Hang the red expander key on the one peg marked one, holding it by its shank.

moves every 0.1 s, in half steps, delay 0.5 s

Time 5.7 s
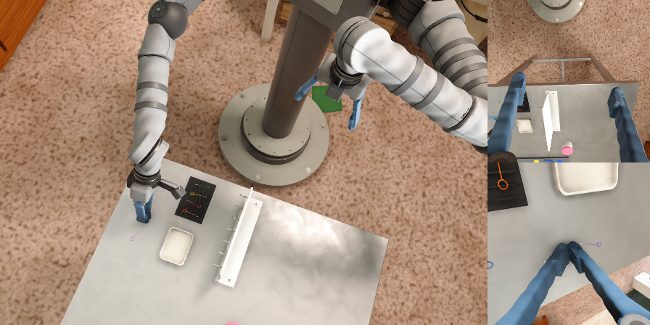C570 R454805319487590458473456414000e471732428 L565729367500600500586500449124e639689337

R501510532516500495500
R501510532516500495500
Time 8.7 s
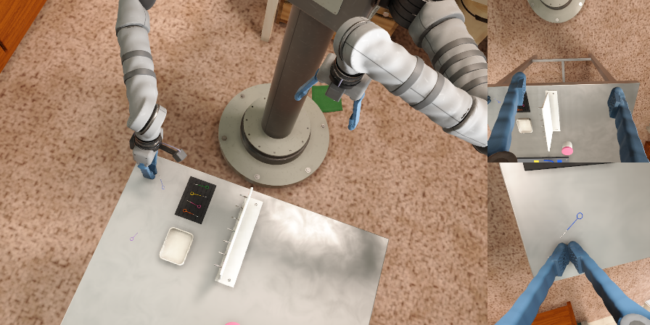C570 R457805351493597478471477407000e451732448 L565729367500600500586500449124e639689337

R502508526
R502508523502502499500
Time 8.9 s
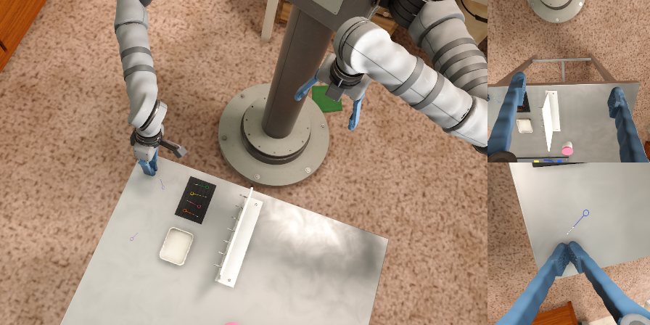C570 R457805354493597478471477407000e450732451 L565729367500600500586500449124e639689337

R502508519
hold
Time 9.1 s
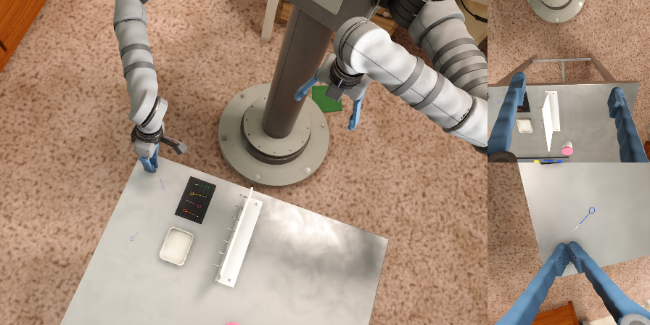C570 R457805356493597478471477407000e448732453 L565729366500600500586500449124e639689337

hold
hold
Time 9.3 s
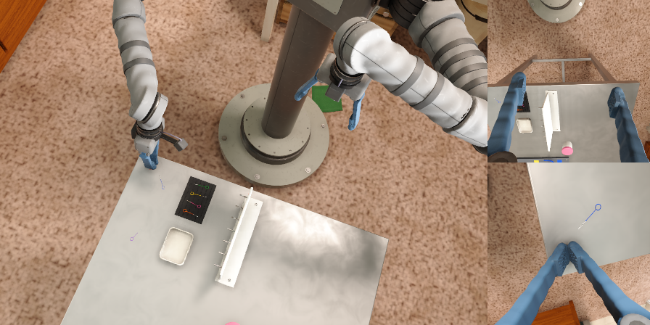C570 R457805359493597478471477407000e447732455 L565729367500600500586500449124e639689337

R499506506
R499504506
